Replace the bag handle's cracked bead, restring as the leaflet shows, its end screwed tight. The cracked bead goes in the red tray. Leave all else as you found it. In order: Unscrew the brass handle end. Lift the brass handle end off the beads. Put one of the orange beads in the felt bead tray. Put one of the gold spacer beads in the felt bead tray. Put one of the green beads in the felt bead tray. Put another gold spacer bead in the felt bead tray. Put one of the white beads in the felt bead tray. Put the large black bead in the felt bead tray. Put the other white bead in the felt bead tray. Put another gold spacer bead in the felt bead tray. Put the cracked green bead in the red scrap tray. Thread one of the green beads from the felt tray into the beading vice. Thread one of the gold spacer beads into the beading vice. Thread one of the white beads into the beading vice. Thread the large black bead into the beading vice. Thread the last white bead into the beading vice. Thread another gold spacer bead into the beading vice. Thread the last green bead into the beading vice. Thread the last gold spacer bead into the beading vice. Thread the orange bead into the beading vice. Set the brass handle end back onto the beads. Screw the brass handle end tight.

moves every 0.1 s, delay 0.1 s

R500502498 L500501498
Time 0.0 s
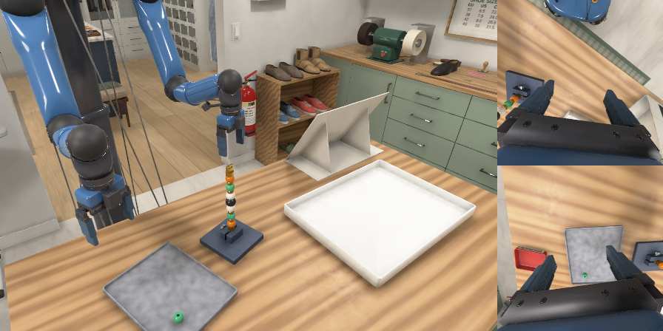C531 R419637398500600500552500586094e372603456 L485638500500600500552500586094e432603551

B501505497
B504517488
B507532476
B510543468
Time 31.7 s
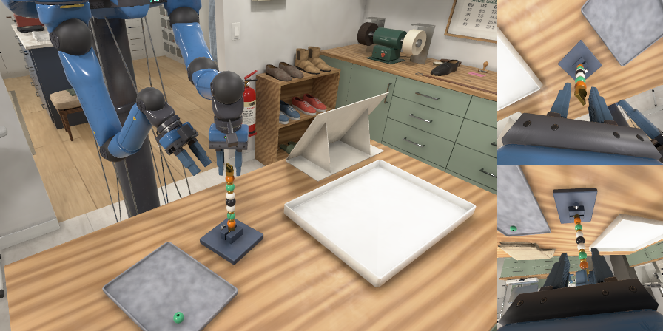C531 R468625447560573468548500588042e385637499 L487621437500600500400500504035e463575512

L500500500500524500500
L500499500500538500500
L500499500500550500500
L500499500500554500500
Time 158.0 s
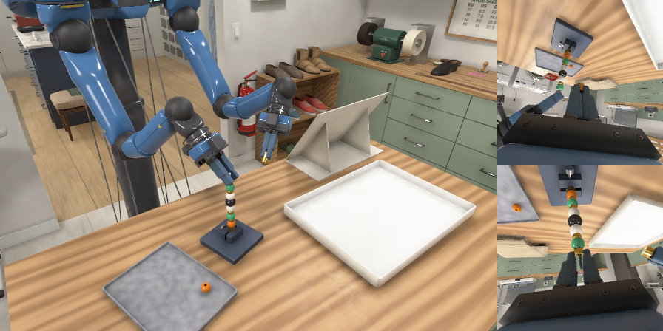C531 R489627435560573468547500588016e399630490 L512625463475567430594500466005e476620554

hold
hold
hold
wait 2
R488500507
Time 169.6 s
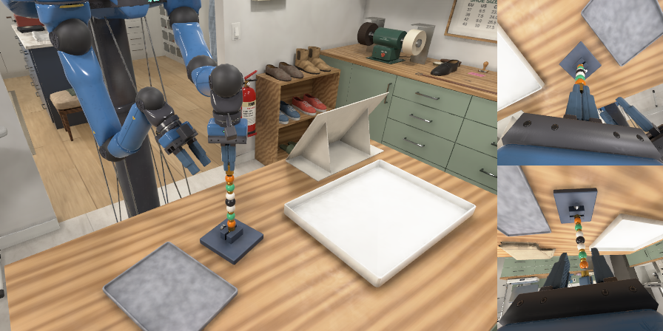C531 R467625447560573467548500588042e384637500 L487617436501600499400501504005e463574511

L500502501
L500499501
L500498501
L500497501
hold
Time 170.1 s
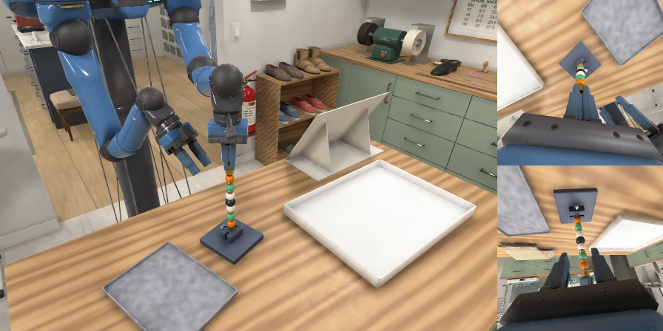C531 R467625447560573468548500588042e384637500 L487617436500600500400500504005e463574511

hold
hold
hold
L500499500
hold
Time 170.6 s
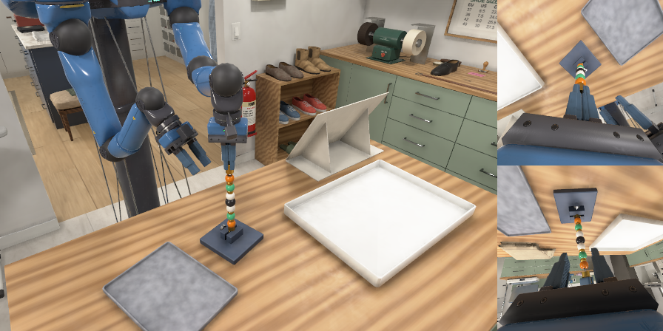C531 R467625447560573467548500588042e384637499 L487617437500600500400500504005e463574511

hold
L499499500
hold
hold
hold
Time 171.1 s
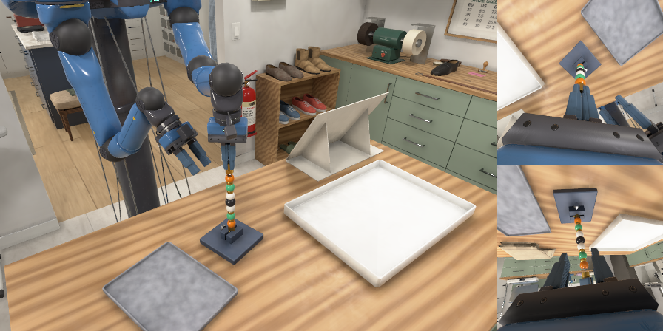C531 R467625447560573467548500588042e384637500 L487617436500600500400500504005e463574511

hold
L500500500
L500501500
L500501500
L500502500
L500503500
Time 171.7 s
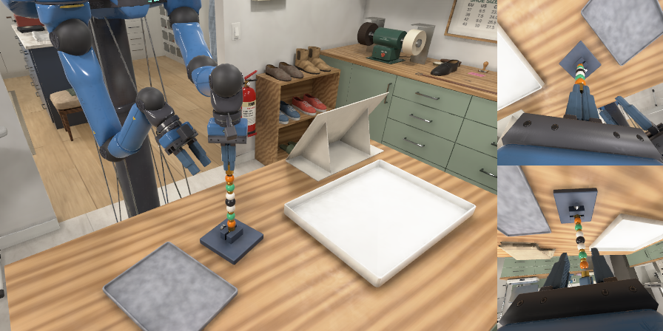C531 R467625447560573467548500588042e384637500 L487617436500600500400500504005e463574511

hold
L500503500
L500502500
hold
